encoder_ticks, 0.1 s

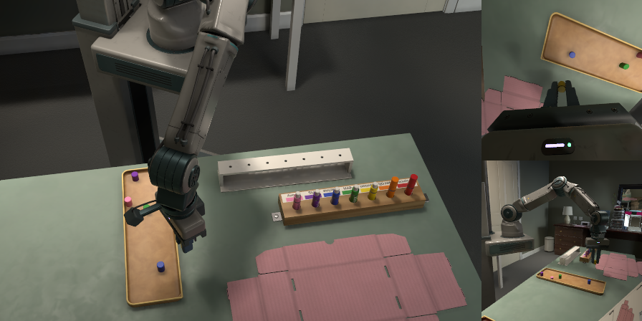R joints 40 58 -41 81 42 56 34, 327 -542 112, 1 0 -100, -82 57 -1, 15. Torso joints 556. Base. Camera 659 -1086 1091, -24 61 -76, 93 37 0
2499,2705,1582,2974,2526,2690,2437,15,556,0,0,2048

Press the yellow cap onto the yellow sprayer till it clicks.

2427,2684,1587,3022,2526,2664,2388,0,557,0,0,2048
